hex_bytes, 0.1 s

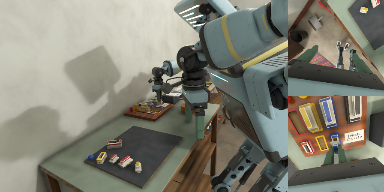R 78 442 1286, 0 100 0, 55 0 83, 14. L 132 271 518, 0 100 0, -2 0 100, 110. Base. Camera 539, -3 30 95, 100 9 0

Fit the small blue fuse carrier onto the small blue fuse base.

7FE80C841800800800FFF800800800800800800000800800800
